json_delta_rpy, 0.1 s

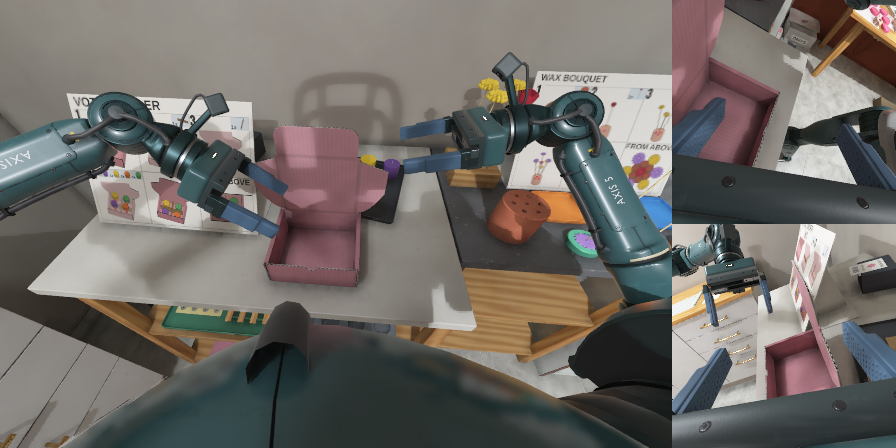R 446 -185 275, 25 93 -27, 95 -29 -14, 110. L 405 37 220, -22 -78 -59, -97 10 22, 110. Base. Head -9 49. Camera 106 -12 508, 65 -10 -76, -16 -99 0

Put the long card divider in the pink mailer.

{"left": {"position": {"x": 1.6, "y": 1.1, "z": -5.7}, "rotation": {"roll": 1.8, "pitch": -2.8, "yaw": -2.2}}}
